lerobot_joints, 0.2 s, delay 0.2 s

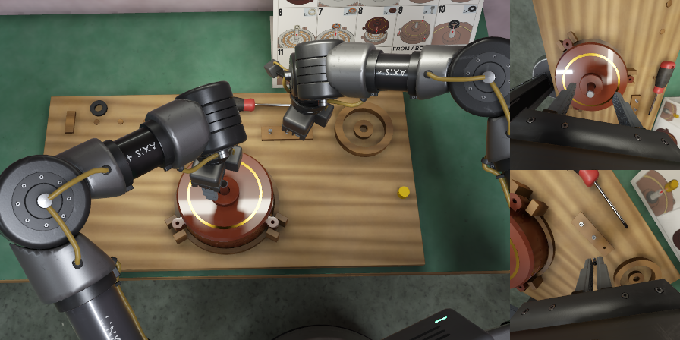R joints 113 0 -123 78 -61 28 -56, 579 -53 91, 0 0 -100, 71 -71 0, 8. L joints 120 17 -113 104 -70 24 56, 506 135 157, 0 0 -100, 87 -49 0, 68. Torso joints 696. Base. Camera 143 167 1088, 35 -10 -93, -27 -96 0
{"right_j1.pos": 112.5, "right_j2.pos": -0.3, "right_j3.pos": -123.2, "right_j4.pos": 78.5, "right_j5.pos": -61.1, "right_j6.pos": 28.4, "right_j7.pos": -55.6, "right_grip.pos": 7, "left_j1.pos": 120.0, "left_j2.pos": 17.4, "left_j3.pos": -113.1, "left_j4.pos": 104.4, "left_j5.pos": -69.6, "left_j6.pos": 24.2, "left_j7.pos": 56.1, "left_grip.pos": 62, "t1.pos": 696.4, "forward.pos": 0.0, "left.pos": 0.0, "turn_left.pos": 0.0}

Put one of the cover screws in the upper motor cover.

{"right_j1.pos": 116.9, "right_j2.pos": -2.7, "right_j3.pos": -114.9, "right_j4.pos": 92.2, "right_j5.pos": -62.5, "right_j6.pos": 26.0, "right_j7.pos": -39.9, "right_grip.pos": 0, "left_j1.pos": 120.5, "left_j2.pos": 16.2, "left_j3.pos": -119.9, "left_j4.pos": 85.3, "left_j5.pos": -71.8, "left_j6.pos": 30.8, "left_j7.pos": 49.3, "left_grip.pos": 62, "t1.pos": 695.8, "forward.pos": 0.2, "left.pos": 0.0, "turn_left.pos": 0.0}
